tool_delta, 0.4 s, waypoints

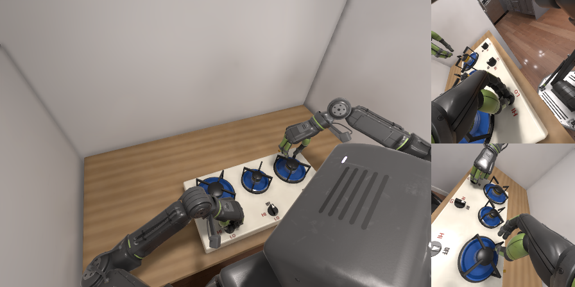R 307 618 516, 0 100 0, -99 0 -11, 20, tips 15 29 124, 24 64 125, 7 64 125, -10 40 66, -21 39 59. L 71 715 275, 0 100 -2, -95 -1 -32, 6, tips 15 -38 124, 23 -60 125, 5 -58 125, -10 -43 56, -22 -42 51. Base. Camera 799, 3 74 67, 100 -3 0

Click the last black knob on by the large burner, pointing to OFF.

R500500500500500500501t500500500m500500500r500500500l501500500 L499500497500500500507t500505500i500495500m500495500r501501500l500500501 B500500500
